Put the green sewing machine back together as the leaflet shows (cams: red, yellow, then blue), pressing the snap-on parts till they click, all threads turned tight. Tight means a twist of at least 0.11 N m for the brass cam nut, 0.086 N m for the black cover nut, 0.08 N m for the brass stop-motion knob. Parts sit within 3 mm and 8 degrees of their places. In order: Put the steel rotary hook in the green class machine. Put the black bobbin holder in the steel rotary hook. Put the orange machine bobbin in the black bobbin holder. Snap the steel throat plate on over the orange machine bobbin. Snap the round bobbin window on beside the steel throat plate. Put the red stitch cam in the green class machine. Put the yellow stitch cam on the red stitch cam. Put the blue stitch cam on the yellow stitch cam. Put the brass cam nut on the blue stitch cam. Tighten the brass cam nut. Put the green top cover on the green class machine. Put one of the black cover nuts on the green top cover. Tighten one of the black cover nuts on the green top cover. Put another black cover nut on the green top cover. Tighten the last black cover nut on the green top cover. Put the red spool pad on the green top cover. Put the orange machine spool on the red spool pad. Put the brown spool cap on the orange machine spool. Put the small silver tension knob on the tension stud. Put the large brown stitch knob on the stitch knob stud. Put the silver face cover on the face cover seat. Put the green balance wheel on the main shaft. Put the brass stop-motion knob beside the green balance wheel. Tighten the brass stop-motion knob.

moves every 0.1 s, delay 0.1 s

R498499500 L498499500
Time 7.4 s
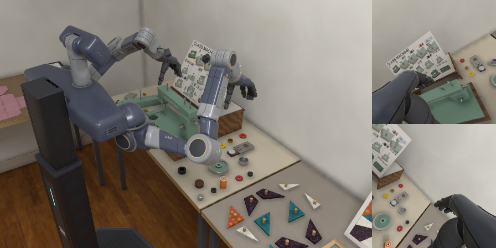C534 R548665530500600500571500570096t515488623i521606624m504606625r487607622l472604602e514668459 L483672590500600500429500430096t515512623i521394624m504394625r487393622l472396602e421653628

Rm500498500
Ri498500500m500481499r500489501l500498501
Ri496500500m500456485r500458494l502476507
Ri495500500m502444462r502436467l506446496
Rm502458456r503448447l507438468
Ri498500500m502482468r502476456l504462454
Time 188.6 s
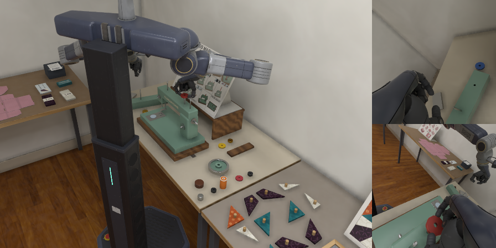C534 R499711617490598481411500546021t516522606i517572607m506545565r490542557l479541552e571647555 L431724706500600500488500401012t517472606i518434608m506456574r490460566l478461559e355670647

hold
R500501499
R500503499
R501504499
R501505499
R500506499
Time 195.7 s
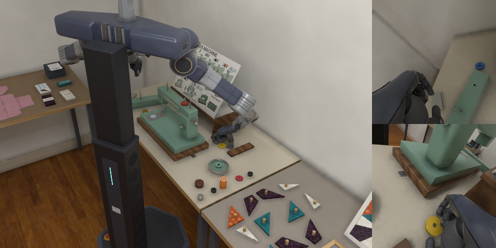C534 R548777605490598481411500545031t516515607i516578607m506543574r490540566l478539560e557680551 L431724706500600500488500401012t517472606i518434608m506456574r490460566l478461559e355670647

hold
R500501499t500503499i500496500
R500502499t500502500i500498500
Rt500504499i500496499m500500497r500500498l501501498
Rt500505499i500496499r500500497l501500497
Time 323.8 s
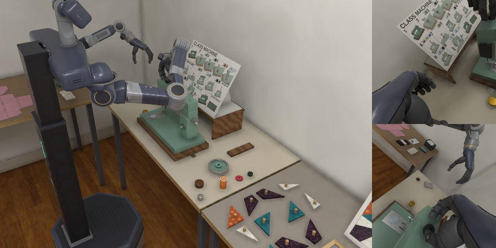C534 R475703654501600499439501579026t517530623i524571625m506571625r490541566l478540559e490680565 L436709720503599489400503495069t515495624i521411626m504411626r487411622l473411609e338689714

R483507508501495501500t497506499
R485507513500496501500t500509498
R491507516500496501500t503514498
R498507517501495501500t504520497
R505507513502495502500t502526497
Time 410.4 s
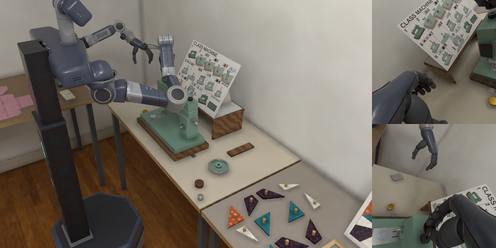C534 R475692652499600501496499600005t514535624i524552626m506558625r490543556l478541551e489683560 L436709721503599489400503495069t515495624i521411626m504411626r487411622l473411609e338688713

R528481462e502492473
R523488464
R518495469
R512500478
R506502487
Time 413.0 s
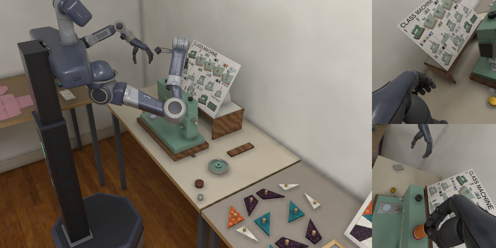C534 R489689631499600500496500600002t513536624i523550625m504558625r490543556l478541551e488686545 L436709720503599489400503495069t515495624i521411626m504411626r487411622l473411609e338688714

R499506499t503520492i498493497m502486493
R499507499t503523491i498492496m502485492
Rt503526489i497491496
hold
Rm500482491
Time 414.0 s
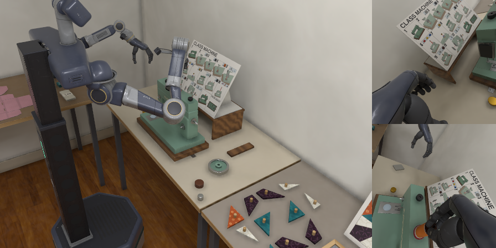C534 R489690631499600500495500600000t513537623i522549625m500556624r490543556l478541551e488687545 L436709720503599489400503495069t515495624i521411626m504411626r487411622l473411609e338688714

R500498500
R500497500
R500496500
Rt503525489i498490495
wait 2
Rt501513496i499495498m504490495
Rt500499500i500501500m500500501
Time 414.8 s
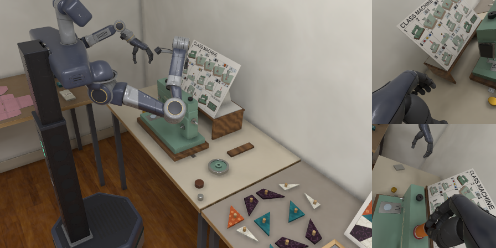C534 R489690630499600499495501600000t513537623i523548624m500555624r490543556l478541551e488687546 L436709720503599489400503495069t515495624i521411626m504411626r487411622l473411609e338688714

Rt500499500i500502501m499501500
Rt500498499i499503500m498502499
Rt500498499i500504500m499503499
Rt501493500i499513500m499509500r500499502l500499502
Rt501492501i500518500m503510501r501496503l501497503
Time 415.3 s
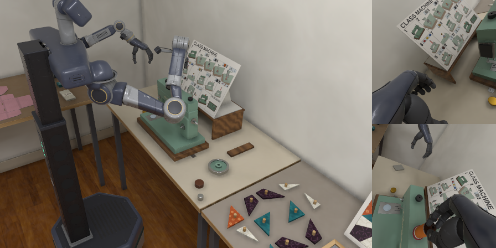C534 R489689631499600500495500600007t513533623i523552625m500558624r490543556l478541551e488686546 L436709720503599489400503495069t515495624i521411626m504411626r487411622l473411609e338688714

Rt502495501i500517500m505506501r500499505l501498505
Ri501506500r500499503
Ri501499500m504499500r500501505
Rl500500502
Rr500501503
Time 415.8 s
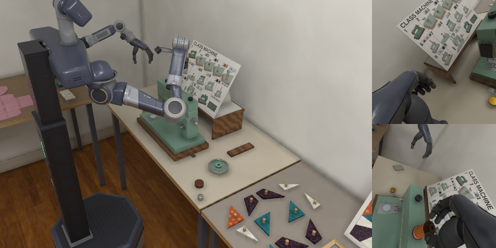C534 R489689631499600500495500600025t515527624i524568625m505566625r490541561l479539556e488686546 L436709720503599489400503495069t515495624i521411626m504411626r487411622l473411609e338688714

Rr500500502l500500502
hold
Rl501500502
R499497499r500499501
R499494499
R499491495t500492500i500508501m500509500e501493497
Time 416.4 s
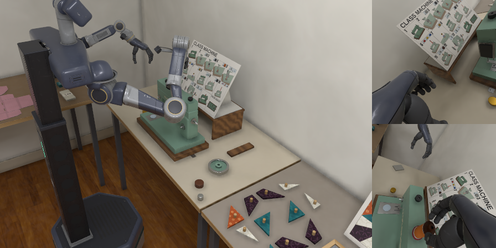C534 R489688631499600500495500600024t515527624i524567625m506566625r490541565l479539559e488686546 L436709720503599489400503495069t515495624i521411626m504411626r487411622l473411609e338688714

R500489489500500499500
R501491481501501499500
R502498471501501499500i500502500
R504507463501501498500
R506517458501502498500
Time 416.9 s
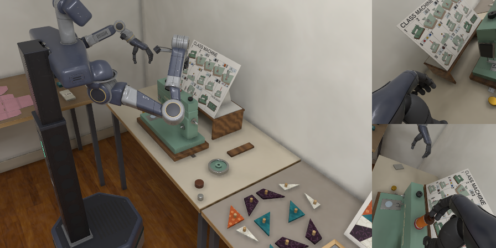C534 R490685621502600501497499600040t515519624i524574626m506575625r490540566l479539560e487685540 L436709721503599489400503495069t515495624i521411626m504411626r487411622l473411609e338688713

R508523456501502498500e479527465
R508525457501501499500e475527466
R509526458501501499500
R509527459500501499500
R510528459500501499500
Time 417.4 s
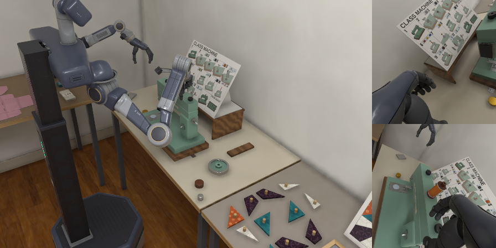C534 R496700596505600503500497600041t515519624i524574626m506575625r490540566l479539560e471703520 L436709720503599489400503495069t515495624i521411626m504411626r487411622l473411609e338688713

R511527459500501499500
R510527459e471519484
R510528459e472515484
R511528460e473507481
R511527460e475504483
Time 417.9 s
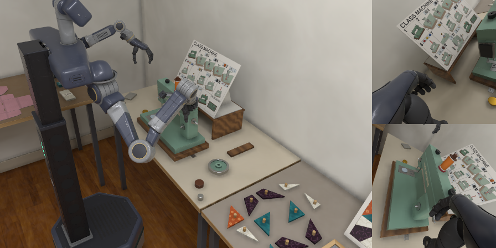C534 R502716573506600504501496600041t515519624i524574626m506575625r490540566l479539560e455713510 L436709720503599489400503495069t515495624i521411626m504411626r487411622l473411609e338688714

R511527460e477507490
R510528460e481508494
R510529460e484506495
R510528460499499500500
R510528460
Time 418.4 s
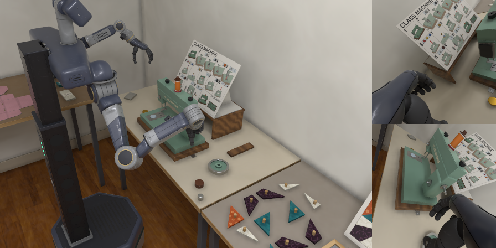C534 R508730553505600504500496600041t515519624i524574626m506575625r490540566l479539560e446716506 L436709720503599489400503495069t515495624i521411626m504411626r487411622l473411609e338688714

R510528460499499501500
R509528459498499501500
R508528459498498501500
R508528460499498501500e503491493
R508527460499498501500
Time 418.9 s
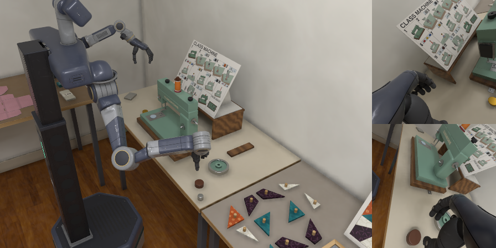C534 R514748529503600502497498600041t515519624i524574626m506575625r490540566l479539560e443714504 L436709720503599489400503495069t515495624i521411626m504411626r487411622l473411609e338688714

R506525462498498501500
R505522466498498501500
R504517474498499501500
R503510482
R501505490
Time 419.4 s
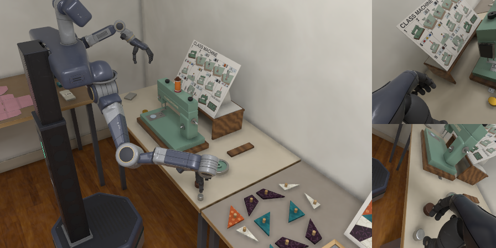C534 R517759513500600500495500600041t515519624i524574626m506575625r490540566l479539560e448710503 L436709720503599489400503495069t515495624i521411626m504411626r487411622l473411609e338688714

R500501496500500500500
hold
hold
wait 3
R499500501
hold
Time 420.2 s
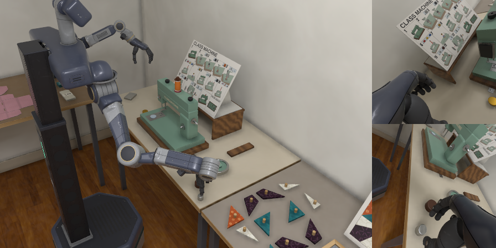C534 R517760511500600500495500600041t515519624i524574626m506575625r490540566l479539560e449709503 L436709720503599489400503495069t515495624i521411626m504411626r487411622l473411609e338688714

hold
hold
R499503500
R499509500
R498516500
R498520500
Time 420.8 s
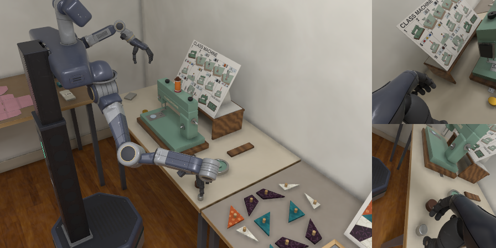C534 R517762512500600500495500600041t515519624i524574626m506575625r490540566l479539560e449710503 L436709720503599489400503495069t515495624i521411626m504411626r487411622l473411609e338688714

R499519500
R499515500
R499509499
R499504500
R499501500
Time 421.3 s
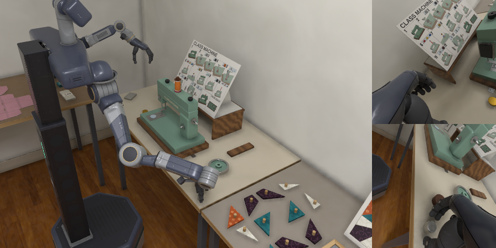C534 R517771511500600500495500600041t515519624i524574626m506575625r490540566l479539560e450712505 L436709720503599489400503495069t515495624i521411626m504411626r487411622l473411609e338688714

hold
hold
Rt500505500i500495500m500496500
Rt500506500i500494500m500495500
R499500500i500494500m500495500
Rt500501500i500498500m500499500
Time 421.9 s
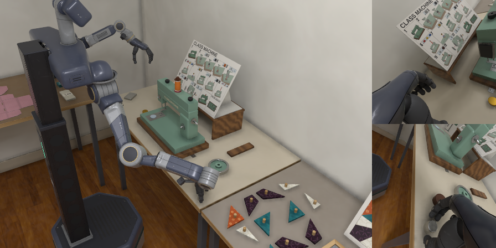C534 R517772512500600500495500600034t515523624i524571626m506572625r490540566l479539560e450712505 L436709720503599489400503495069t515495624i521411626m504411626r487411622l473411609e338688714

Rt501505499i499496499m500497499r500500499l500500499
Rt500501500i500499500m500498500r500500501l499500500
Rt500504499i500497499m500497499r500500499l500500499
Rt500501500i500498500m500498500r500500501l500500501
Rt500509500i500495500m500490500
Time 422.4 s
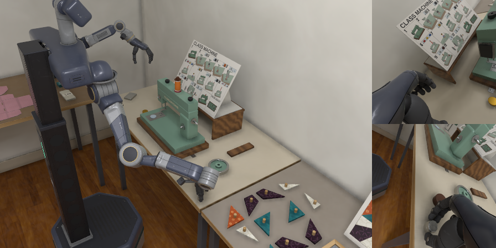C534 R517772512500600500495500600024t515528624i524565625m506567625r490540565l479539559e450712505 L436709720503599489400503495069t515495624i521411626m504411626r487411622l473411609e338688714

Rm500491501
Rt500499500i500500501m500501500
Rt500505498i499498499m500499498r500500499l500500499
Rt501512496i499495498m500496497r500500497l501500497
Rt501517495i499492497m500493497
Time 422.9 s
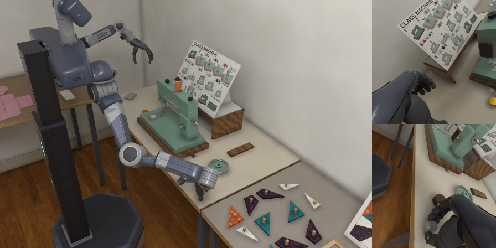C534 R517772512500600500495500600021t515529624i523564626m506565625r490540566l478539559e450712505 L436709720503599489400503495069t515495624i521411626m504411626r487411622l473411609e338688714

Rt502515495m500493497r500500497l501501497
Rt502515496i499491498m500491497r500500497l501501497
Rr500500497
Rr500500497l500500498
Rt501516495m499492497r500500497l500500498
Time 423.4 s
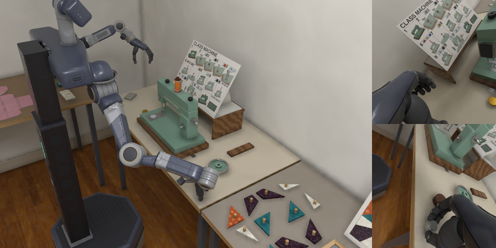C534 R517772512500600500495500600018t515530624i524563625m507564625r490540561l479540555e450712505 L436709720503599489400503495069t515495624i521411626m504411626r487411622l473411609e338688714

R499499499
R499496500i498493497r500501497l500501498
R499491501499499500500
R499485506499497498500e496497495
R499480513498495496500t502516495i499492498r499501499l500501499
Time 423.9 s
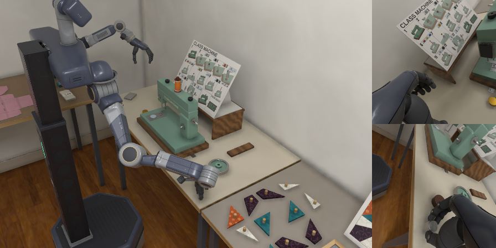C534 R517769512501600499494501600018t515530624i523563625m506564625r491541557l479541552e450712505 L436709720503599489400503495069t515495624i521411626m504411626r487411622l473411609e338688714

R498478523497492494500
R497479533496490493500
R494482541496488491500r500502499
R491485545496486490500
R489488546496486489500e490512506
